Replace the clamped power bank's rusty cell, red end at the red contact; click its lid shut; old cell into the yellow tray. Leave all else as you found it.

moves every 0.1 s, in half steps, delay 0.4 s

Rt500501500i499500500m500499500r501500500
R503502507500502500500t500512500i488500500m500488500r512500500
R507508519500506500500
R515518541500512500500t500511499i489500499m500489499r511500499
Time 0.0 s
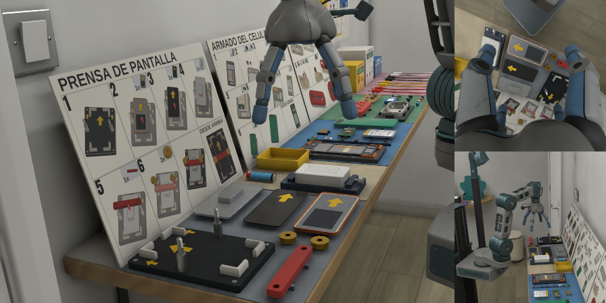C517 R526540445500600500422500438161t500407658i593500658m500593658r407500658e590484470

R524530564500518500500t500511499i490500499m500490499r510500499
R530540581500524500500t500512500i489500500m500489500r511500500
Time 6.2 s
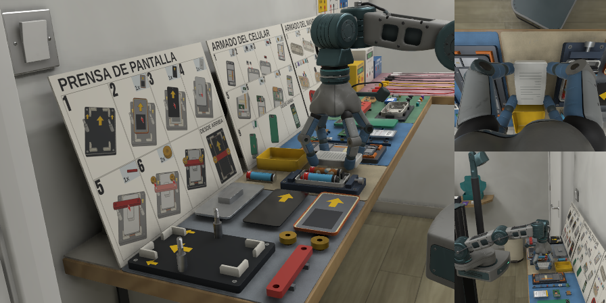C517 R551587504500600500404500471084t500449657i552500657m500552657r449500657e609530483

hold
Rt500510498i484500497m501483497r515500497
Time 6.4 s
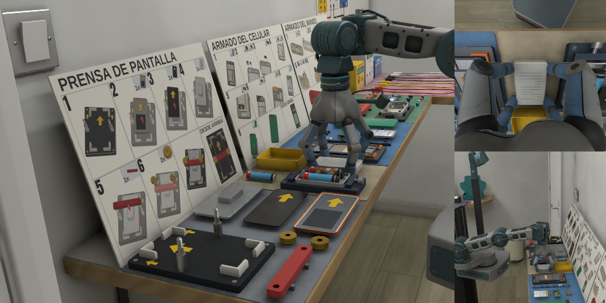C517 R551588504500600500404500471084t500449657i552500657m500552657r449500657e609532483

Rt500500501i501500500m500501500r501500500
Rt500498500i502500500m500502500r498500500
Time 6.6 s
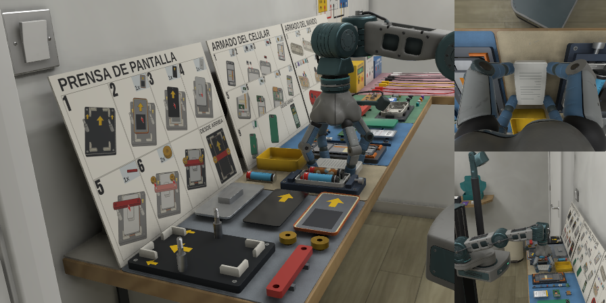C517 R551588504500600500404500471088t500447657i554500657m500554657r448500657e609532483

Rt500496500i504500500m500504500r496500500
Rt500494500i505500500m500505500r494500500
Rt500494500i505500500m500505500r494500500
Rt500497500i503500500m500503500
Ri501500500m500501500r498500500
Rm500499500
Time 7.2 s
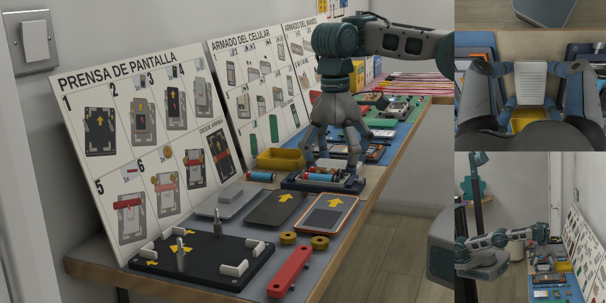C517 R551588504500600500404500471093t500444657i556500657m500557657r445500657e609532483

hold
hold
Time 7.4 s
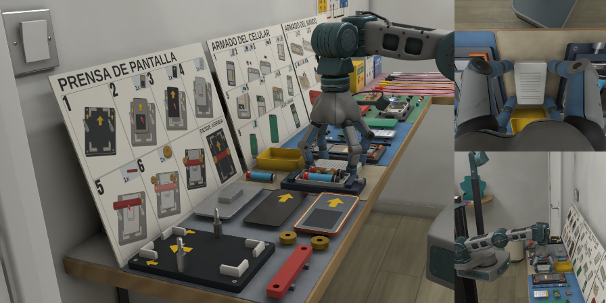C517 R551588504500600500404500471099t500441657i559500657m500559657r442500657e609532483

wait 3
R500502500
hold
R500500500
hold
R500498500
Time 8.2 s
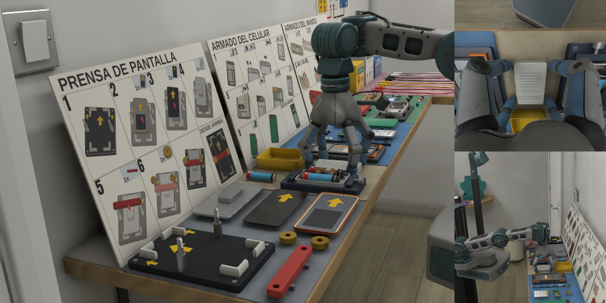C517 R551588504500600500404500471099t500441657i559500657m500559657r441500657e609532483

R500488500
R499474498t500506500i494500500m500494500r506500500
R498458494t500512500i488500500m500488500r512500500
R493446486t500512500i488500500m500488500r512500500
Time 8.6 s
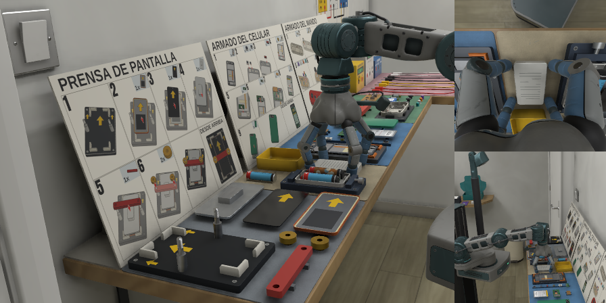C517 R551588504500600500404500471098t500441657i559500657m500558657r441500657e609532483

R481450466t500512500i488500500m500488500r512500500
R471464445t500511500i488500500m500488500r512500500
